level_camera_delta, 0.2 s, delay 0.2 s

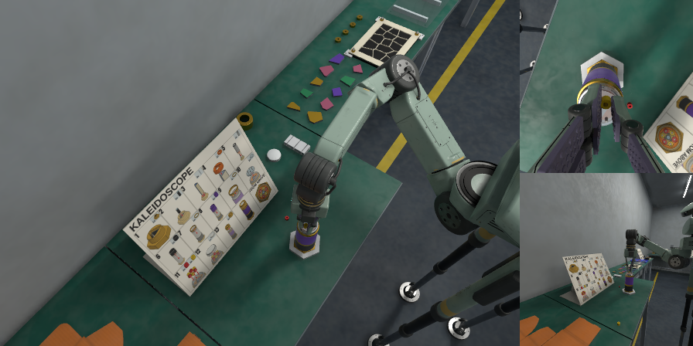R 94 913 408, 0 100 0, -99 0 17, 10. Base. Camera 1088, -2 85 52, 100 3 0

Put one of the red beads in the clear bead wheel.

R500500500500500500515
